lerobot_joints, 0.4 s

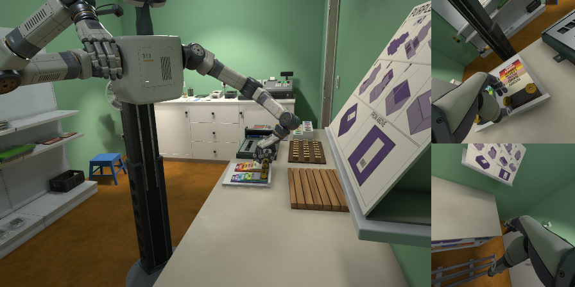R joints 74 72 -37 124 -101 99 -136, 457 -327 523, 0 0 -100, 100 0 0, 96, tips 15 -12 123, 21 106 124, 4 106 125, -13 107 122, -28 104 102. L joints 31 55 -52 77 -86 92 52, 390 375 70, -1 0 -100, 75 66 0, 32, tips 15 -23 124, 24 -70 125, 6 -70 125, -10 -41 65, -22 -40 58. Torso joints 915. Base. Camera 1233 -605 559, -74 60 -29, 64 77 -5
{"right_j1.pos": 73.6, "right_j2.pos": 72.4, "right_j3.pos": -37.1, "right_j4.pos": 123.9, "right_j5.pos": -101.3, "right_j6.pos": 98.5, "right_j7.pos": -136.3, "right_grip.pos": 100, "right_thumb_x.pos": 15.0, "right_thumb_y.pos": -12.0, "right_thumb_z.pos": 123.1, "right_index_x.pos": 21.1, "right_index_y.pos": 105.6, "right_index_z.pos": 124.2, "right_middle_x.pos": 4.0, "right_middle_y.pos": 106.3, "right_middle_z.pos": 125.3, "right_ring_x.pos": -12.5, "right_ring_y.pos": 106.7, "right_ring_z.pos": 121.6, "right_little_x.pos": -28.1, "right_little_y.pos": 104.4, "right_little_z.pos": 102.2, "left_j1.pos": 31.2, "left_j2.pos": 55.2, "left_j3.pos": -52.5, "left_j4.pos": 76.8, "left_j5.pos": -86.5, "left_j6.pos": 92.2, "left_j7.pos": 51.9, "left_grip.pos": 34, "left_thumb_x.pos": 15.5, "left_thumb_y.pos": -23.2, "left_thumb_z.pos": 124.0, "left_index_x.pos": 23.6, "left_index_y.pos": -70.5, "left_index_z.pos": 125.4, "left_middle_x.pos": 6.3, "left_middle_y.pos": -70.4, "left_middle_z.pos": 125.0, "left_ring_x.pos": -10.0, "left_ring_y.pos": -40.6, "left_ring_z.pos": 65.5, "left_little_x.pos": -22.0, "left_little_y.pos": -39.6, "left_little_z.pos": 58.4, "t1.pos": 914.7, "forward.pos": 0.0, "left.pos": 0.0, "turn_left.pos": 0.0}

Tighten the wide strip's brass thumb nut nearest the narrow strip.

{"right_j1.pos": 73.5, "right_j2.pos": 72.5, "right_j3.pos": -37.1, "right_j4.pos": 123.7, "right_j5.pos": -101.3, "right_j6.pos": 98.3, "right_j7.pos": -136.5, "right_grip.pos": 100, "right_thumb_x.pos": 14.9, "right_thumb_y.pos": -12.0, "right_thumb_z.pos": 123.1, "right_index_x.pos": 21.1, "right_index_y.pos": 105.6, "right_index_z.pos": 124.3, "right_middle_x.pos": 3.9, "right_middle_y.pos": 106.3, "right_middle_z.pos": 125.3, "right_ring_x.pos": -12.6, "right_ring_y.pos": 106.7, "right_ring_z.pos": 121.6, "right_little_x.pos": -28.1, "right_little_y.pos": 104.3, "right_little_z.pos": 102.2, "left_j1.pos": 29.6, "left_j2.pos": 54.2, "left_j3.pos": -51.5, "left_j4.pos": 74.4, "left_j5.pos": -85.2, "left_j6.pos": 88.2, "left_j7.pos": 55.4, "left_grip.pos": 34, "left_thumb_x.pos": 15.3, "left_thumb_y.pos": -22.8, "left_thumb_z.pos": 124.2, "left_index_x.pos": 23.7, "left_index_y.pos": -70.6, "left_index_z.pos": 125.5, "left_middle_x.pos": 6.3, "left_middle_y.pos": -70.5, "left_middle_z.pos": 124.9, "left_ring_x.pos": -10.0, "left_ring_y.pos": -40.5, "left_ring_z.pos": 65.8, "left_little_x.pos": -21.8, "left_little_y.pos": -39.7, "left_little_z.pos": 58.9, "t1.pos": 914.7, "forward.pos": 0.1, "left.pos": -0.1, "turn_left.pos": 0.0}
